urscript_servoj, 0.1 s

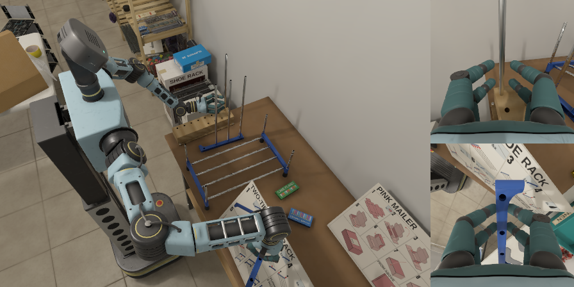R joints 38 102 -43 84 -80 86 -142, 351 -613 328, 0 0 -100, 60 -80 0, 11, tips 18 -14 131, 19 14 131, -19 13 131, -19 -14 130. L joints 45 34 -99 64 100 52 66, 617 183 121, 96 -28 1, -28 -96 0, 24, tips 18 20 131, 19 -20 132, -19 -20 131, -19 20 131. Torso joints 811. Base. Camera 96 -802 1273, 26 53 -81, 89 -45 -1
servoj([0.6664, 1.7883, -0.7591, 1.4615, -1.3911, 1.5094, -2.4754]) # right
rq_move(229) # right
set_thumb([0.018, -0.014, 0.131]) # right
set_index([0.019, 0.014, 0.131]) # right
set_middle([-0.019, 0.013, 0.131]) # right
set_ring([-0.019, -0.014, 0.130]) # right
servoj([0.7799, 0.6014, -1.7242, 1.1174, 1.7484, 0.9057, 1.1461]) # left
rq_move(200) # left
set_thumb([0.018, 0.020, 0.131]) # left
set_index([0.019, -0.020, 0.132]) # left
set_middle([-0.019, -0.020, 0.131]) # left
set_ring([-0.019, 0.020, 0.131]) # left
set_torso([0.811])
set_base([0.000, 0.000, 0.0000])

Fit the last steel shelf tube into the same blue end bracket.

servoj([0.6669, 1.7901, -0.7595, 1.4638, -1.3899, 1.5097, -2.4745]) # right
rq_move(254) # right
set_thumb([0.018, 0.005, 0.122]) # right
set_index([0.019, -0.017, 0.113]) # right
set_middle([-0.019, -0.017, 0.113]) # right
set_ring([-0.019, 0.014, 0.113]) # right
servoj([0.7899, 0.5594, -1.7142, 1.0564, 1.7503, 0.8826, 1.1615]) # left
set_index([0.019, -0.021, 0.132]) # left
set_middle([-0.019, -0.021, 0.131]) # left
set_base([0.000, 0.000, -0.0001])
